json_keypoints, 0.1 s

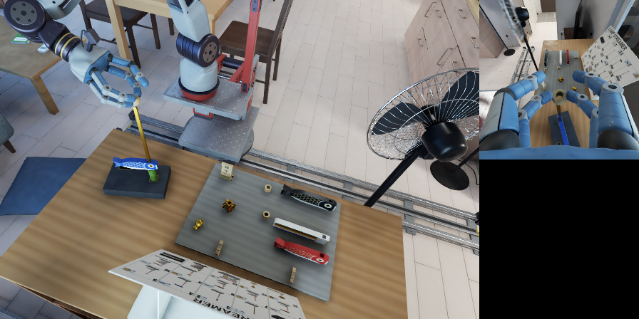R 786 37 404, 1 87 -50, 100 -1 0, 41, tips 19 -29 146, 18 29 146, -18 18 144, -18 -19 144. Base. Camera 1245 404 854, -62 -12 -78, -30 95 9
{"arm": {"points": [785.3, -66.9, 463.7, 755.2, 37.4, 404.0, 816.6, 36.9, 403.7], "thumb": [18.5, -28.8, 146.4], "index": [18.4, 28.5, 146.4], "middle": [-18.4, 18.4, 144.1], "ring": [-18.4, -18.6, 143.9]}, "base": [0.0, 0.0, 0.000]}

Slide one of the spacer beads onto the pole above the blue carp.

{"arm": {"points": [781.7, -71.5, 449.1, 752.0, 33.4, 390.3, 813.3, 32.4, 389.6], "thumb": [18.5, -28.9, 146.4], "index": [18.4, 28.1, 146.3], "middle": [-18.4, 13.5, 142.6], "ring": [-18.4, -13.9, 142.3]}, "base": [0.0, 0.2, 0.000]}
